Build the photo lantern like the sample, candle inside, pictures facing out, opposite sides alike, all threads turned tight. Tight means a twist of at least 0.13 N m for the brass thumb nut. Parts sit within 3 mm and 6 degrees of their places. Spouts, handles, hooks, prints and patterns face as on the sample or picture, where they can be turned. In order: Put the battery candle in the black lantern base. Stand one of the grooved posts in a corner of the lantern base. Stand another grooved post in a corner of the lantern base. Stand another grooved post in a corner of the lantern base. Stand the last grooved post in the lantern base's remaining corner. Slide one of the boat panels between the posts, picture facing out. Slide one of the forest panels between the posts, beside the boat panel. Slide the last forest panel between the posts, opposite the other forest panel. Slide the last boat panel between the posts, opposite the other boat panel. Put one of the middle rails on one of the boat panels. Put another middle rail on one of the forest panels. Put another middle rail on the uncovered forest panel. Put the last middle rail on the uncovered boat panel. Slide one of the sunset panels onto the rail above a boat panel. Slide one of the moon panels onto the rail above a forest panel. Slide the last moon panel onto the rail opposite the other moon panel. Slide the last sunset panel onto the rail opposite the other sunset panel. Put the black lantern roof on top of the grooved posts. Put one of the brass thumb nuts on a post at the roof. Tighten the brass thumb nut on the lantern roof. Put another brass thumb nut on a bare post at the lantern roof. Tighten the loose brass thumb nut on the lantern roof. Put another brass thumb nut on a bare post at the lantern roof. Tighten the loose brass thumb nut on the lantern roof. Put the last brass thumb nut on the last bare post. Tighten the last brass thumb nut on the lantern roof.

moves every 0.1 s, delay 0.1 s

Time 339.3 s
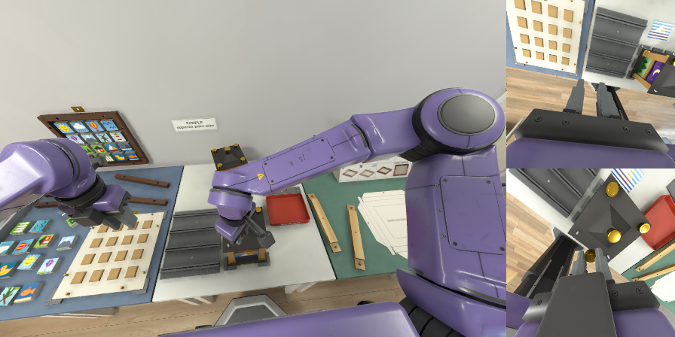C548 R489620294501600500551500586020e569538303 L419604295500600500599500512025e366570234

R472511500500486501500
R483515500
R492516500500496500500
R498514500
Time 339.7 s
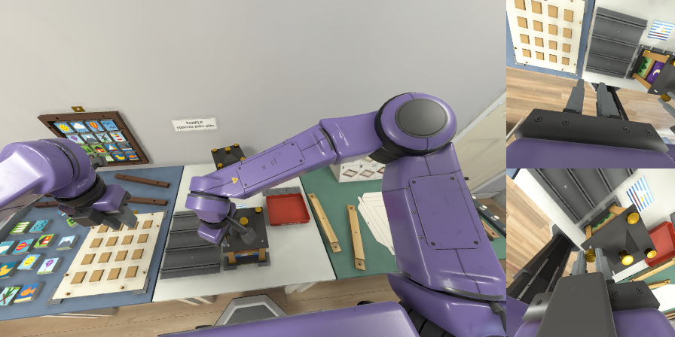C548 R479624293500600500537500593020e558540305 L419604295500600500599500512025e366570234

R500510500
hold
R500502500
hold
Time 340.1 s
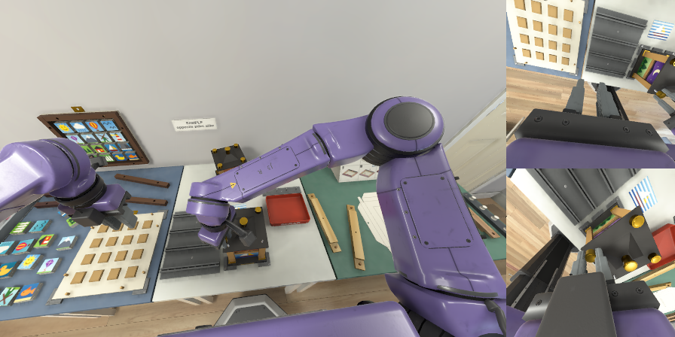C548 R479627293501600500537500593020e556542306 L419604295500600500599500512025e366570234

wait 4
R501501500
R502503499
R503505499
R504506498
R504506498
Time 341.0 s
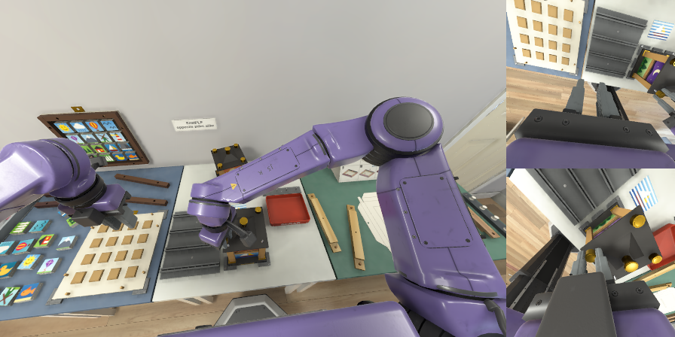C548 R479628293501600500537500593020e556542306 L419604295500600500599500512025e366570234

R504506498
R503506498
R503506499
R502506499
